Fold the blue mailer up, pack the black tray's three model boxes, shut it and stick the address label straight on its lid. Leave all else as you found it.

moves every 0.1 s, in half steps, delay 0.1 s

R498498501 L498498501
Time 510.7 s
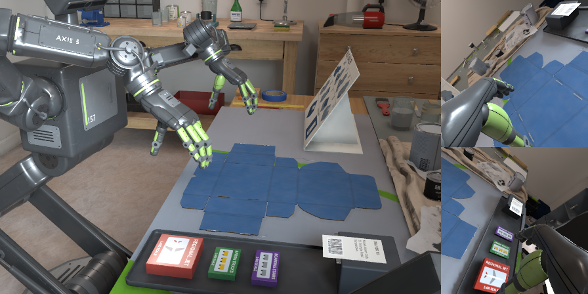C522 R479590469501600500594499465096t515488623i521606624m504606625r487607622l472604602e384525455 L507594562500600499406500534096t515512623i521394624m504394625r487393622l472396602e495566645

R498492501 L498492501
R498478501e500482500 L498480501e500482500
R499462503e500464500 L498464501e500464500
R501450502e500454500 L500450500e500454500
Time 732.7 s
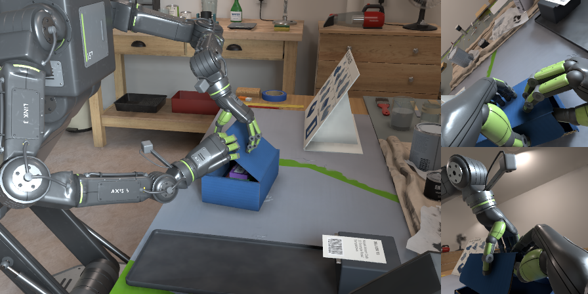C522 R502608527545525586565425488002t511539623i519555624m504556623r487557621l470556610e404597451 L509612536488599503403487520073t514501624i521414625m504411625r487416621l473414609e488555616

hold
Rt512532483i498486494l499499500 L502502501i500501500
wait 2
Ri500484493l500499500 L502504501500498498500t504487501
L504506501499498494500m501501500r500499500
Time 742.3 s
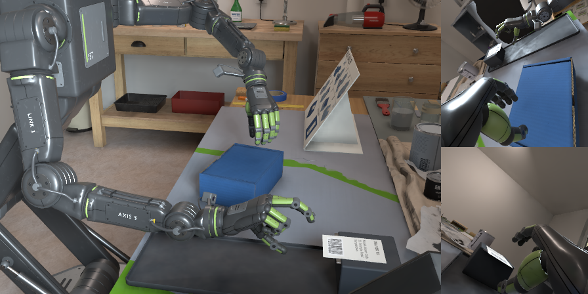C522 R536622446585550484549413490078t515500625i523593626m506593625r490540567l479539560e410607470 L526612553501600494480506598047t515483624i520421625m504420625r487422621l473420609e484540640

R510502498t500508500i500496500m500495500 L529490518498540500500t501487498i500508499m500505500
R510502498t500504500i500494500m500495500 L531490517498540500500t500496500i501505500m500507500r500505500l500505500
R512502497t500507500i500496500m500495500 L531492517498540499500t500498500i501504500r500504500l500504500
R512502499t500504500i500494500m500493500 L531492517500538498500t499501501i500502500m500505500
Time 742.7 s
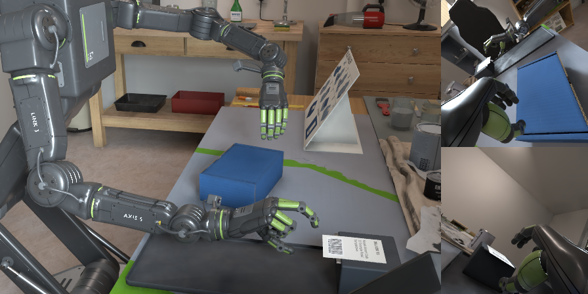C522 R539623445585550484549413490065t515507625i523587626m506587625r490540567l479539560e413607470 L532610557498600492509508599035t516476624i521428625m504425625r487427621l473425609e485548635

R510502500t500508500m500495500 L522494513500526498500t500498500m500501500
R510502500t500504500i500494500m500493500 L507494504500512500500t501488498i500506499m500502500
R510502500t500508500 Lt500499500i500499500m500500501
R512502497t500504500i500493500m500493500 Lt499503501i500499501m500502501
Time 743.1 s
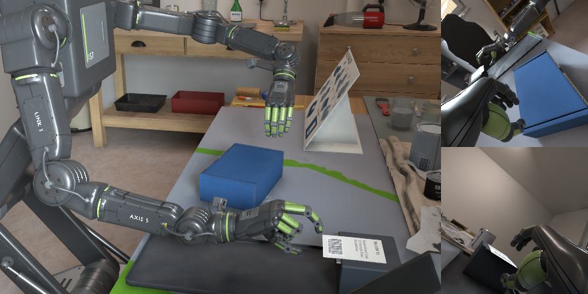C522 R542624445585550484549413490049t515515625i523580626m506578625r490540567l479539560e417606469 L536610559497600492525509596025t516470623i521432625m504428625r487429621l473427609e487550627

R512502497t500508500m500495500 Lt499506501i500498501m500502500
R512504497t500504500i500495500m500495500
R508500500t500505500i500495500m500496500
Rt500508498i500495499m500495499r500500499l500500499 L499498502
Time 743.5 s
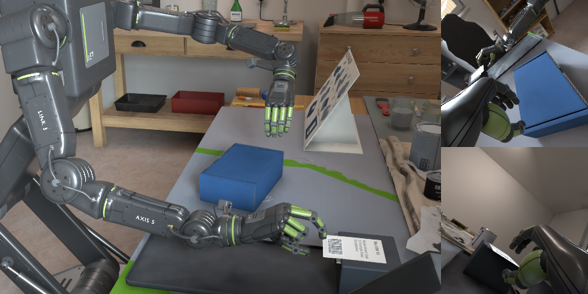C522 R544625444585550484549413490037t515521625i523574626m506573625r490540567l479539560e420605469 L536610559497600492525508596031t515476624i521430626m504430625r487429621l473427609e487550628

Rt500502499i500498500m500499500l501500500
Ri500499500
R498498500l500500501
R512498499
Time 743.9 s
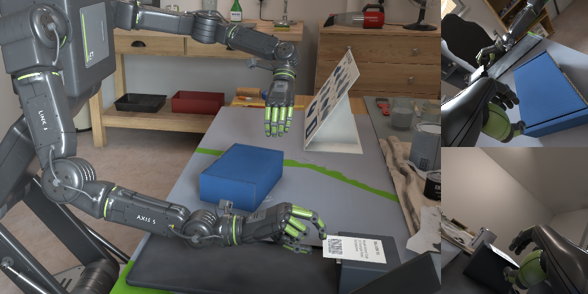C522 R544625444585550484549413490031t515524624i523570625m506571625r490540566l479539559e420604469 L536610559498600492525508596032t515476624i521430626m504430625r487429621l473427609e487550628

R530498495
R535496494
R528496495
R522496497
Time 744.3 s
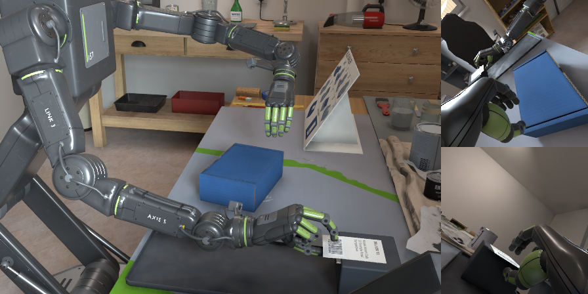C522 R550625443585550484549413490032t515524624i523570625m506571625r490540566l478539560e426602469 L536610559497600492525508596032t515476624i521430626m504430625r487429621l473427609e487550628

R518496498t500501500i501498500m500498500
R512494499t500504499i500497499m500497499l501500499
Rt500500501i500499500m500499500l501500500
R500494502t500503500i500496500m500495500
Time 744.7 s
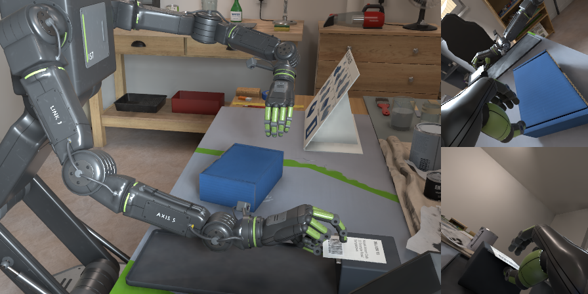C522 R554625442585550484549413490027t515526624i524568625m506569625r490540566l479539560e431599468 L536610559498600492525508596032t515476624i521430626m504430625r487429621l473427609e487550628

R498492500
R498492500t500505500i500496500m500495500
R498494500i500496500m500495500
R498492500t500503500i500496500m500495500
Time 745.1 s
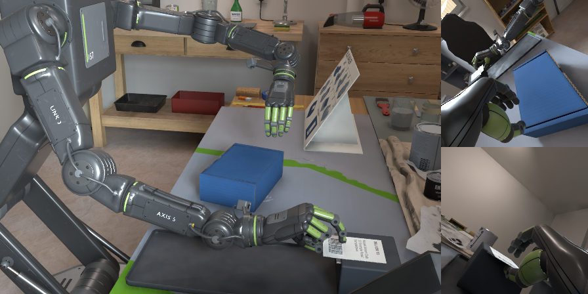C522 R554624442585550484549413490020t515529624i524564625m506564625r490540566l479539560e431599468 L536610559498600492525508596032t515476624i521430626m504430625r487429621l473427609e487550628

Rt500504500i500495500m500496500
R496494501t500504500
Rt500501500i500499500
Rt500506498i499498499m500497499r500500499l500500499
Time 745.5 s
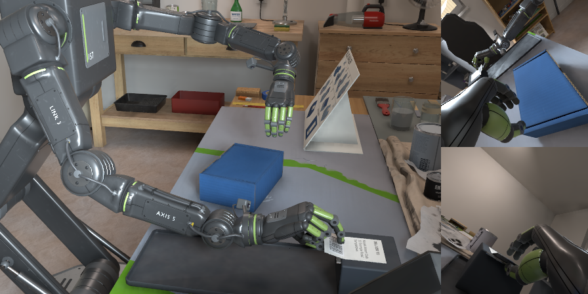C522 R554623442585550484549413490011t515532624i524559625m506559625r490540566l479539560e431600468 L536610559498600492525508596032t515476624i521430626m504430625r487429621l473427609e487550628

Rr500500498l500500498
Rt500506498i500497499m500496499
Rr500501498l500501498
hold
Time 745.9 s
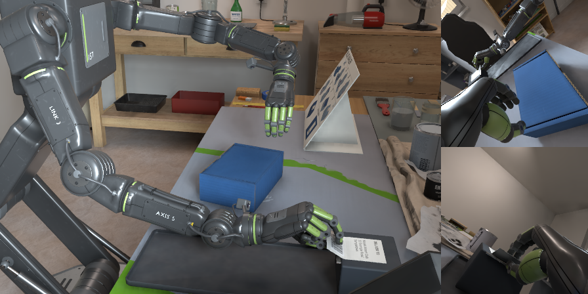C522 R554623442585550484549413490004t515537623i523557624m506555624r490540564l479539558e431600468 L536610559498600492525508596032t515476624i521430626m504430625r487429621l473427609e487550628

hold
hold
hold
hold
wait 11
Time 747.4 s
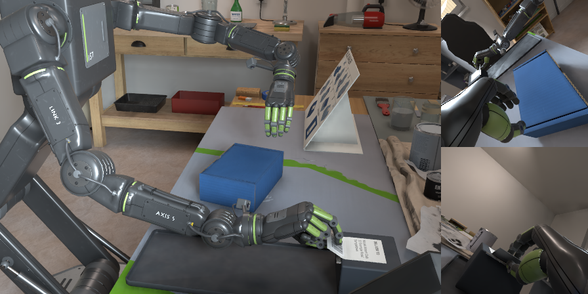C522 R554623442585550484549413490003t515537623i523556624m506554624r490541563l479540557e431600468 L536610559498600492525508596032t515476624i521430626m504430625r487429621l473427609e487550628

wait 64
R500488502
R500480502
R500474500
R500478500t500503500i500499500m500499500
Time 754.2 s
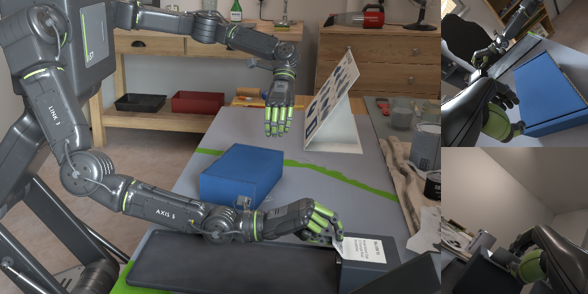C522 R554621442585550484549413490002t515538622i523556624m506554624r490541563l479540557e430600468 L536610559497600492525508596032t515476624i521430626m504430625r487429621l473427609e487550628

R499478502t500503500
R499476502t500505499i499498500m500498499r500500499l500500499
R496472501t501506498i499497499m500496498
R494466501t501507498i499496499r500500499
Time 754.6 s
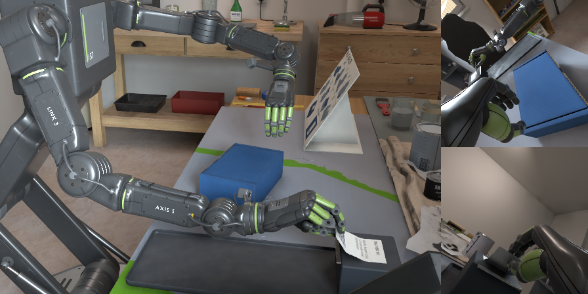C522 R554616442585550484549413490000t515540622i523555624m506554624r490541562l478540556e429600467 L536610559497600492525508596032t515476624i521430626m504430625r487429621l473427609e487550628

R493462504t501507498i500496499m500496499
R491462504t501508498r500500499l501500499
R490462502t501510496i499495498m499495498
R486460503t501511496i499494498m499494497r500501499
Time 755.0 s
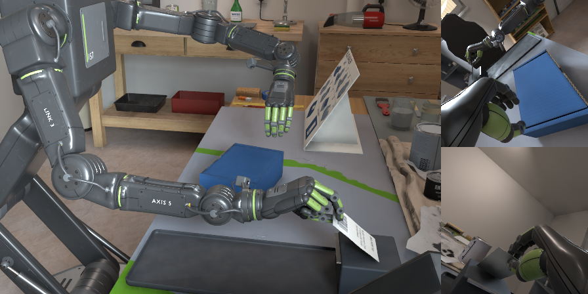C522 R553609443585550484549413490000t516541623i523554624m507553624r490541561l479540556e427601467 L536610559497600492525508596032t515476624i521430626m504430625r487429621l473427609e487550628

R475460506t501512495i499493498m499493497l500500499
R465460508t501513495r500501499
R457458510t501515494i498492497m499493497
R457460510t502516493m499492496
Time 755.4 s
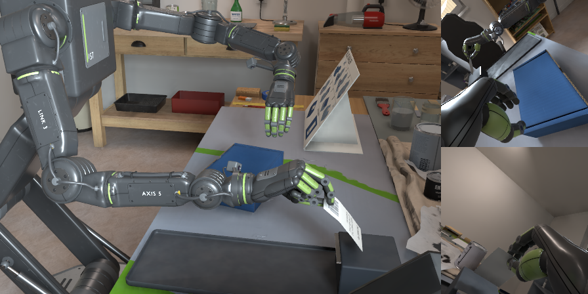C522 R548601444585550483549413490000t515542623i524553625m506552624r490542560l479540555e421603466 L536610559497600492525508596032t515476624i521430626m504430625r487429621l473427609e487550628

R473474506t502517493i498491497m500491496r500500499
Rt502518492i498490496l500501499
Rt502520491m500491495
Rt502522490i497489495m498490494r499500499
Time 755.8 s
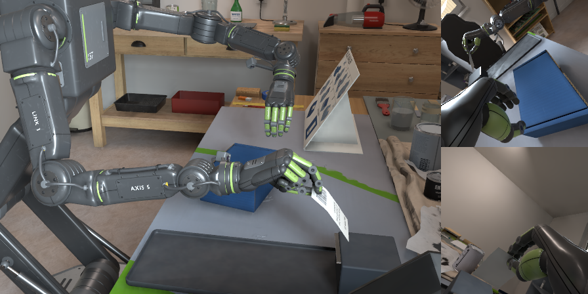C522 R543597444585550483549413490000t516541623i524552625m507552624r490542559l478541554e416604467 L536610559498600492525508596032t515476624i521430626m504430625r487429621l473427609e487550628

hold
Rt503523489i497488495m499489494l500500499
Rt504524488i497487494m501488494r500501499
hold
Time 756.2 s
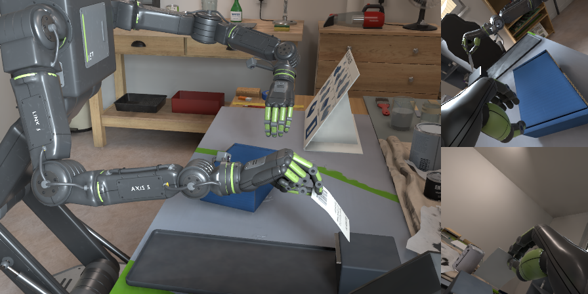C522 R543597444585550483549413490000t515542623i523552625m507551624r490542559l478541553e416604467 L536610559497600492525508596032t515476624i521430626m504430625r487429621l473427609e487550628

Rt503526487i497486493r500501499e500494490
Rt503527486m496488493l501500499
hold
Rt503529485i500485493m496487493r500500499e500496490
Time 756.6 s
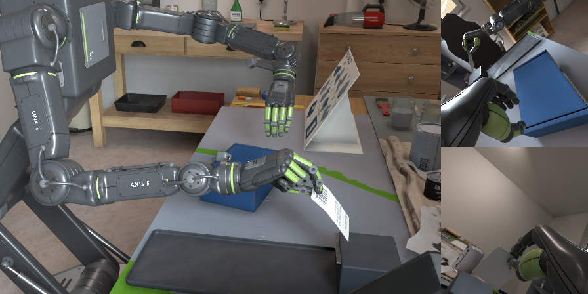C522 R543597444585550483549413490000t516542623i520552624m508551624r490543558l478541552e416604465 L536610559498600492525508596032t515476624i521430626m504430625r487429621l473427609e487549628

R498496500t503530484i500484492m496487492l500501499
hold
Rt503531483m496485491r500501499e500494492
hold
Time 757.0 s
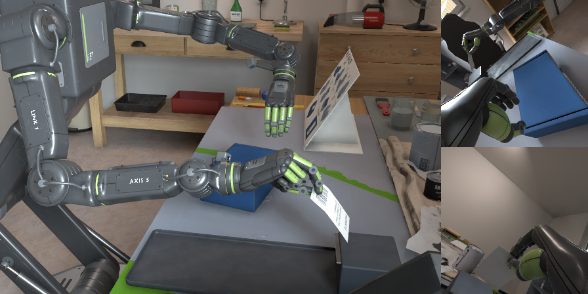C522 R543597444585550484549413490000t516542623i519552624m507550624r490543557l478542551e416603464 L536610559497600492525508596032t515476624i521430626m504430625r487429621l473427609e487550628

R497496503i500482492e499494488
R484498535e484504500
R468498571e468518520
R459498594t502531483i496484492e464526537
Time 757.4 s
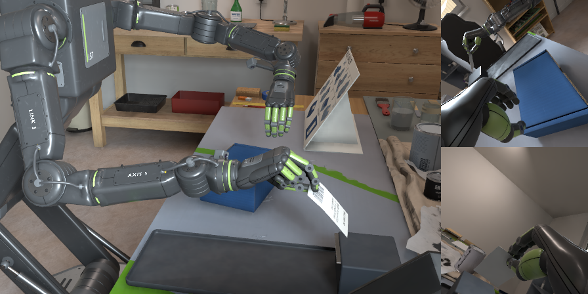C522 R541597449585550484549414491000t517542623i524551625m507551625r490543556l478542551e414603462 L536610559497600492525508596032t515476624i521430626m504430625r487429621l473427609e487550628

R455498597500502500500e464528546
R457500597e467526551
R459500596e468524557
R457500597e468524565
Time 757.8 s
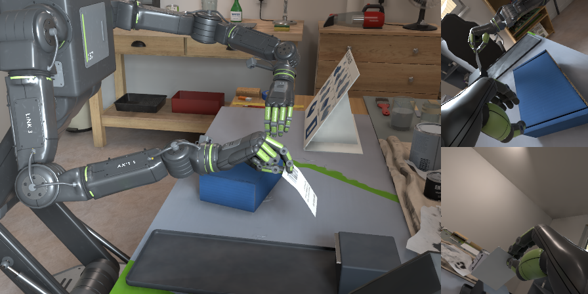C522 R532597470585550483549414490000t517542623i524551625m507551625r490543556l478542551e405608471 L536610559498600492525508596032t515476624i521430626m504430625r487429621l473427609e487550628

R457500595e468520563
R457500595500502500500e471514552
R457498597e475506533
R459500594e482502512
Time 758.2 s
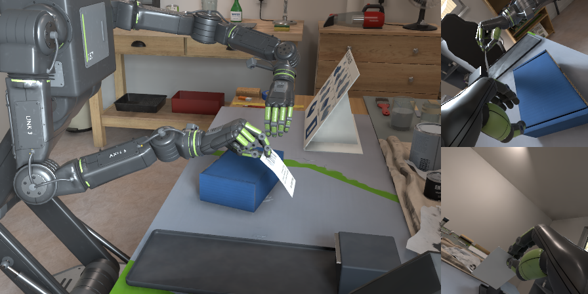C522 R522597493584550482549414489000t517542623i524551625m507551625r490543556l478542551e397613485 L536610559497600492525508596032t515476624i521430626m504430625r487429621l473427609e487550627

R459500594e491500498
R457502595500500500500e503500493
R457500595500502500500e507500503
R465504588500504500500e515502519
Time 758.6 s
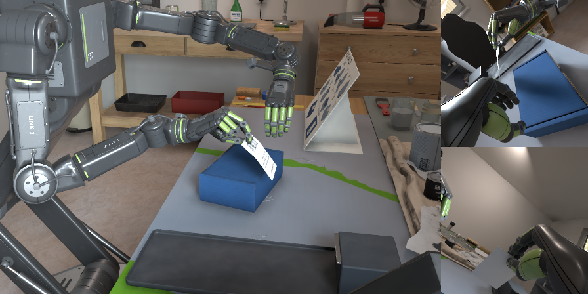C522 R514598511584550481549413489000t517542623i524551625m507551625r490543556l478542551e396613485 L536610559497600492525508596032t515476624i521430626m504430625r487429621l473427609e487550627

R476510582500508500500e525504529
R488516573500512500500t501531483r500500499e535506537
R497520566500516500500e532504556
R503522563500518500500e526502574
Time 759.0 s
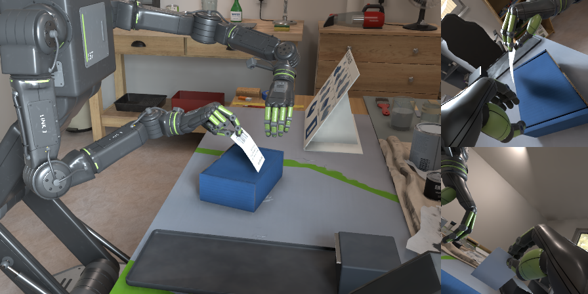C522 R510601530583550474547413485000t516542623i524551625m507551625r490543556l478542551e402614495 L536610559497600492525508596032t515476624i521430626m504430625r487429621l473427609e487550627

R503522563500518500500e529498571
R497524550500514502500e535496543
R494528536500510502500e534496521
R490534519e527496500
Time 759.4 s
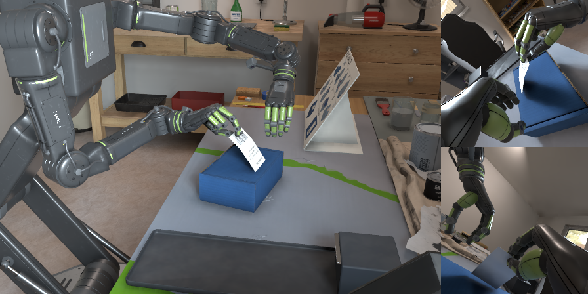C522 R510606540579550465546413480000t516542623i524551625m507551625r490543556l478542551e407613504 L536610559497600492525508596032t515476624i521430626m504430625r487429621l473427609e487550627

R488534509500502500500e513498493
R486534503
R484532504
R483530506
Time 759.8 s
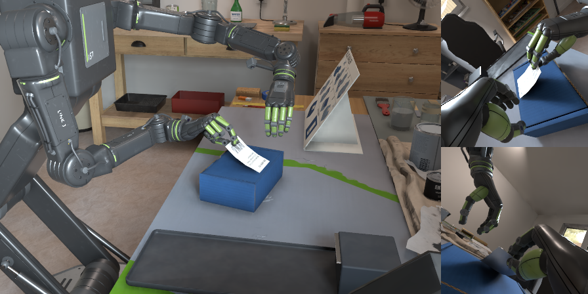C522 R507614542579550464545413479000t516542623i524551625m507551625r490543556l478542551e410613504 L536610559497600492525508596032t515476624i521430626m504430625r487429621l473427609e487550627

R483528506
R488518503
R496506499
hold
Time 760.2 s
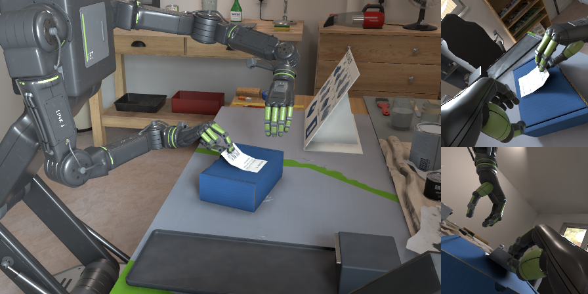C522 R505619544579550464545413479000t516542623i524551625m507551625r490543556l478542551e408613505 L536610559498600492525508596032t515476624i521430626m504430625r487429621l473427609e487550627

hold
hold
hold
hold
R499498496
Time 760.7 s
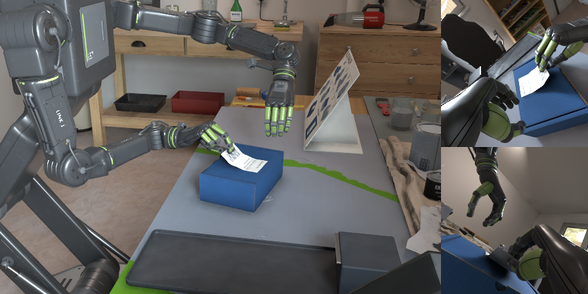C522 R505619544579550464546413479000t516542623i524551625m507551625r490543556l478542551e408613505 L536610559497600492525508596032t515476624i521430626m504430625r487429621l473427609e487550627

hold
R499498496
hold
hold
R493498496500498500500
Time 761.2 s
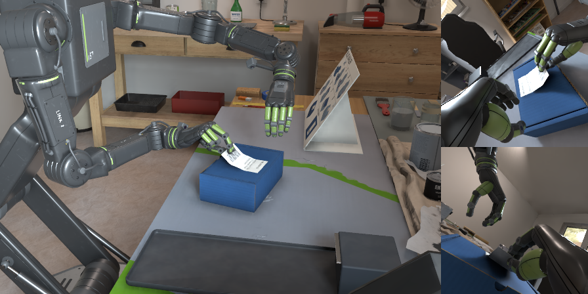C522 R505619543579550464546413479000t516542623i524551625m507551625r490543556l478542551e408613504 L536610559497600492525508596032t515476624i521430626m504430625r487429621l473427609e487550627

R488498493500496500500
R487498489500494500500
R489498490500494500500t500530483m498486491
R492498494
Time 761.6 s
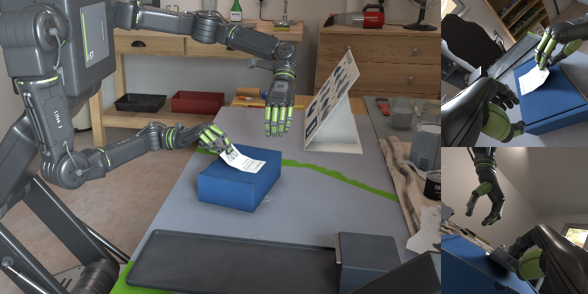C522 R504619542580550466546413481000t516542623i524551625m507551625r490543556l478542551e406614502 L536610559497600492525508596032t515476624i521430626m504430625r487429621l473427609e487550627

hold
hold
R498502499 L477510464503504497500r500501500
R498504499 L459520430505510497500i500501500
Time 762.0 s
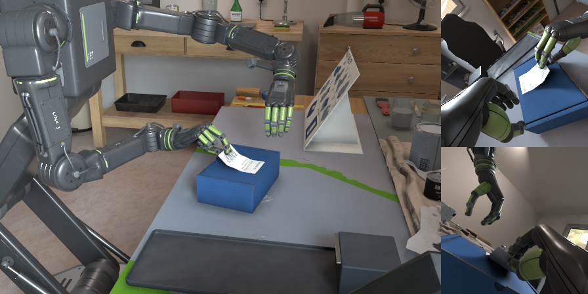C522 R503619542580550467547414481000t516542623i524552625m506551625r490543556l478542551e406614500 L536610559497600492525508596032t515476624i521430626m504430625r487429621l473427609e487550627

L449524414508512498500e507502453
L452524417508510498500t500499500l499501500e508498449
L455524424507510496500m500501500
L462522437505508497500l500501500
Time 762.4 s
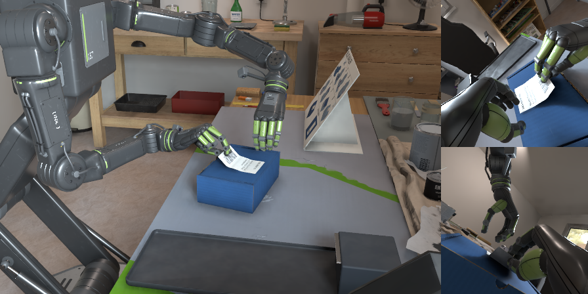C522 R503620541580550467547414481000t516542623i524552625m506551625r490543556l478542551e406614500 L527615543499600497532503595031t515476624i521431626m504430625r487430621l473427609e489550619

L477520462503506497500
Ri496483491m499486492 L491518488
L498518500500500500500
L498518500
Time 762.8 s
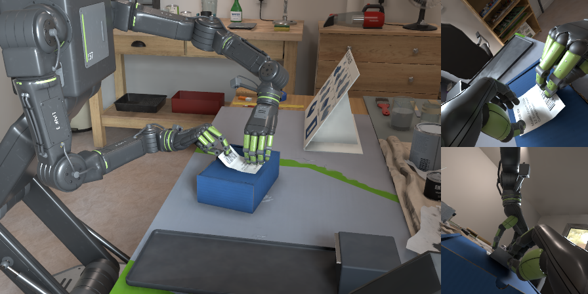C522 R503620541580550467547414481000t515542623i523552625m506551625r490543556l478542551e406614500 L522620535500600501536499593030t515475624i521431626m504431625r487430621l473428609e489552612

Rt502530484i498482490 L498518499
L498516499
L498510500
Rt501530484i496483492m500485491
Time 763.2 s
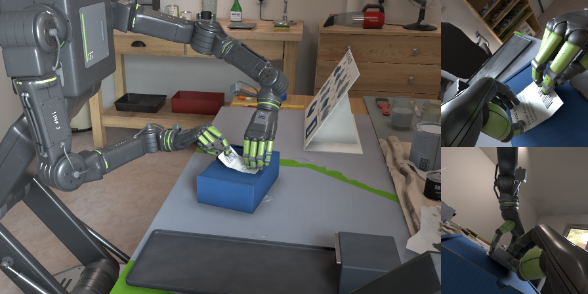C522 R503620541580550467547414481000t515542623i523551624m505551625r490543556l478542551e406614500 L522623535500600500536500593029t515476624i521431625m504432625r487430621l473428609e488555611

Lm500498501
hold
Li500499500m499498501
hold
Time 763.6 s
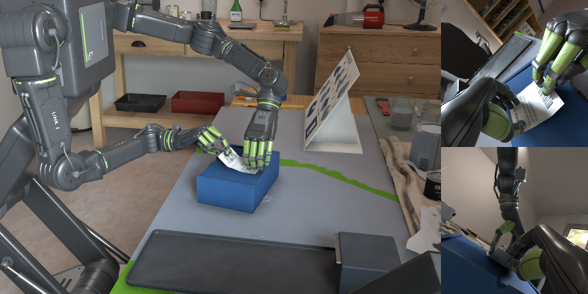C522 R503620541580550467547414481000t515542623i523551625m506551625r490543556l478542551e406614500 L522623535500600500536500593029t515476624i521431625m504432625r487430621l473428609e488555610

Rt501523489i497487494m499489494 Lm499497501
Rt500508497i499496498m500496498
Rt500499500i500501500m501501500
Rt500497500i500503500m502503500
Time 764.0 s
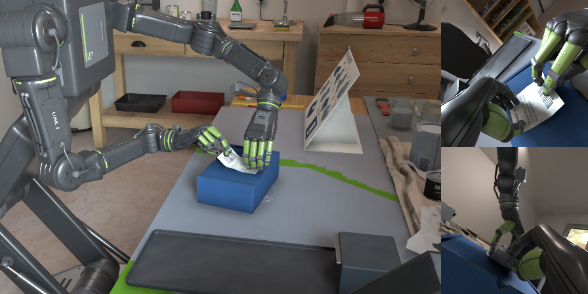C522 R503620541580550467547414481000t514541623i524551625m503551625r490543556l478542551e406614500 L522623535500600500536500593029t515476624i521431625m504432625r487430621l473428609e488555611

Rt500495500i500505500m501505500 Lt499500501
Rt500490500i499510500m501510500r500498504l501498502 Lm500497502
Rt500489501i499508500r500499503l500499503 Lm500496502
Rt500491501r500498507l501498506
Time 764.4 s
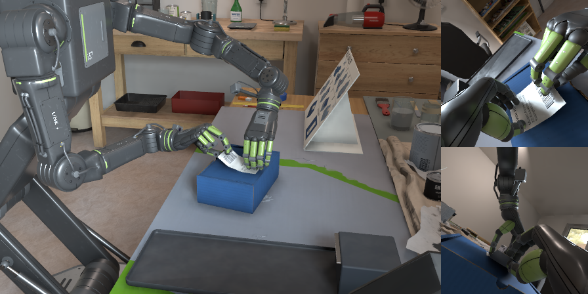C522 R503620541580550467547414481006t515536623i524557625m506557625r490543557l478541551e406614500 L522623535500600500536500593029t515475625i521431625m504431625r487430621l473428609e488555611

Rt500494501r500500504l500499505
Rr500500504l500500502
Rr500500502l500500502 Lm501496501
Rt500500501r500500502 Lt498501499
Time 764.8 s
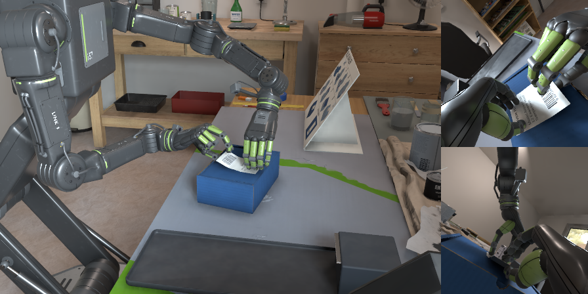C522 R503620541580550467547414481021t515526624i523562625m506563625r490541563l478540557e406614500 L522623535500600500536500593029t516475625i521430625m504431625r487430621l473428609e488555610

Rt500501500
R496500501t500502500r500499501l500500501 Lm500496502
R492500502t500503500i501500501r500499501
R488498503t500503500
